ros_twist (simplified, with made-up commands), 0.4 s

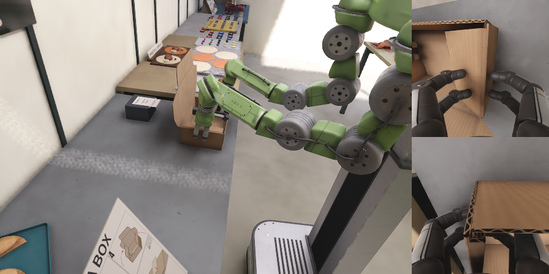R 484 -408 10, 23 -3 -97, 6 100 -1, 4, tips 19 -12 131, 18 8 130, -18 7 129, -18 -14 130. L 530 -144 72, 8 -34 -94, 10 94 -33, 38, tips 19 22 131, 18 -32 135, -18 -23 131, -18 23 131. Base. Camera 471 764 697, 4 -81 -58, -99 -9 7

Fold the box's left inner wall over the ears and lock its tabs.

right_twist: {linear: {x: 0.000, y: 0.000, z: 0.000}, angular: {x: 0.00, y: 0.00, z: 0.00}}
right_gripper: {position: 0.000}
right_thumb: {thumb_x: 0.000, thumb_y: 0.000, thumb_z: 0.000}
right_index: {index_x: 0.000, index_y: 0.000, index_z: 0.000}
right_middle: {middle_x: 0.000, middle_y: 0.000, middle_z: 0.000}
right_ring: {ring_x: 0.000, ring_y: 0.000, ring_z: 0.000}
left_twist: {linear: {x: 0.000, y: 0.000, z: 0.000}, angular: {x: 0.00, y: 0.00, z: 0.00}}
left_gripper: {position: 0.028}
left_thumb: {thumb_x: 0.000, thumb_y: 0.000, thumb_z: 0.000}
left_index: {index_x: 0.000, index_y: 0.019, index_z: -0.012}
left_middle: {middle_x: 0.000, middle_y: 0.000, middle_z: 0.000}
left_ring: {ring_x: 0.000, ring_y: 0.000, ring_z: 0.000}
cmd_vel: {linear: {x: 0.000, y: 0.000}, angular: {z: 0.000}}
